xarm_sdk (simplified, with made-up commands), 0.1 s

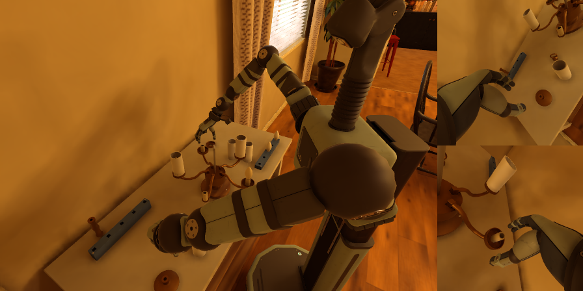R 476 -411 962, -1 3 -100, 95 33 0, 70, tips 13 -2 105, 19 80 105, 6 80 105, -8 34 51. L 524 240 1090, -1 1 -100, -71 71 2, 42, tips 13 -12 104, 20 -66 106, 5 -67 106, -8 -34 55. Base. Camera 380 552 1642, 3 -80 -60, -100 -2 -2
right.set_servo_cartesian([475.5, -411.2, 962.1, -180.0, -1.6, 109.1])
right.set_gripper_position(733)
right.move_thumb(12.9, -2.0, 104.7)
right.move_index(19.4, 80.2, 105.4)
right.move_middle(5.5, 80.0, 105.3)
right.move_ring(-8.1, 34.2, 51.5)
left.set_servo_cartesian([524.3, 240.0, 1089.7, 179.1, -0.2, -134.9])
left.set_gripper_position(442)
left.move_thumb(12.9, -12.0, 104.5)
left.move_index(19.9, -66.2, 105.5)
left.move_middle(5.1, -66.8, 105.7)
left.move_ring(-8.1, -33.7, 55.4)
base.move(0.0, 0.0, 0.0)

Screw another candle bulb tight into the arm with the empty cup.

right.set_servo_cartesian([427.1, -425.4, 972.4, -180.0, -1.7, 116.5])
right.set_gripper_position(740)
right.move_thumb(13.0, -2.7, 104.7)
right.move_index(19.3, 80.6, 105.3)
right.move_middle(5.5, 80.7, 105.2)
right.move_ring(-8.2, 34.2, 54.5)
left.set_servo_cartesian([523.8, 239.7, 1090.1, 179.1, -0.1, -134.9])
left.set_gripper_position(443)
left.move_thumb(12.7, -12.2, 104.5)
left.move_index(19.9, -66.4, 105.5)
left.move_middle(5.2, -66.8, 105.7)
left.move_ring(-8.1, -33.7, 55.5)
